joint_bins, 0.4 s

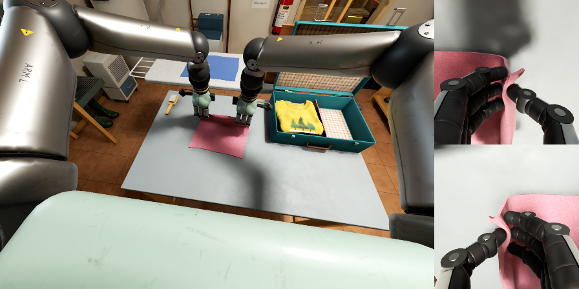R joints 104 12 -111 85 -71 8 -11, 584 -47 65, 10 -1 -99, -99 10 -10, 3, tips 0 -9 143, 23 6 145, 0 12 146, -23 7 145. L joints 108 22 -120 90 -65 12 -29, 602 137 66, 10 0 -99, 99 -11 10, 3, tips 0 9 142, 23 -9 144, 0 -12 146, -23 -9 145. Torso joints 704. Base. Head 8 58. Camera 124 10 576, 52 7 -85, 14 -99 0

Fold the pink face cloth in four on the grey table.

143 133 121 178 137 100 169 0 128 128 128 128 128 128 128 128 128 128 128 128 135 149 132 178 133 90 154 0 128 128 128 128 128 128 128 129 128 128 128 128 128 128 128 128 128 128
